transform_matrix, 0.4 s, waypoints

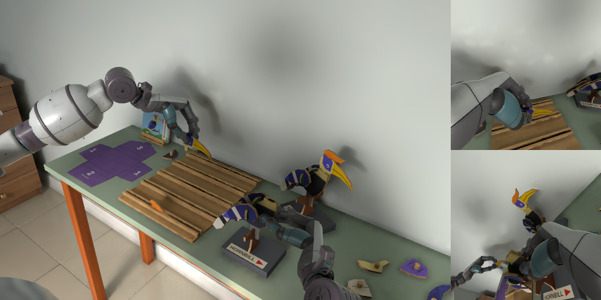R 696 -135 137, 9 100 -1, 99 -9 -14, 1, tips 21 44 153, 34 63 154, 8 67 154. L 825 234 175, 5 -51 -86, -100 -2 -5, 7, tips 21 -44 153, 34 -72 154, 8 -71 155. Base. Camera 115 -422 697, 70 51 -51, 59 -80 1
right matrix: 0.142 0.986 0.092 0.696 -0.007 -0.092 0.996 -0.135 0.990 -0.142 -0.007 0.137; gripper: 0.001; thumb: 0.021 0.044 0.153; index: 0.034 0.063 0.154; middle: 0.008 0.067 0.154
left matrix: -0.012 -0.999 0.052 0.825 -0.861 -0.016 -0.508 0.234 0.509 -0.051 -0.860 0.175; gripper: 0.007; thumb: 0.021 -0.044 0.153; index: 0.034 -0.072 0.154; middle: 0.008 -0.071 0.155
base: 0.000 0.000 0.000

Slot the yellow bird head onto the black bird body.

right matrix: 0.143 0.985 0.092 0.696 -0.006 -0.093 0.996 -0.135 0.990 -0.143 -0.008 0.137; gripper: 0.000; thumb: 0.024 0.060 0.148; index: 0.031 0.053 0.150; middle: 0.008 0.061 0.151
left matrix: -0.015 -0.999 0.048 0.775 -0.841 -0.013 -0.542 0.159 0.541 -0.048 -0.839 0.222; gripper: 0.000; thumb: 0.023 -0.063 0.146; index: 0.032 -0.063 0.151; middle: 0.008 -0.062 0.151
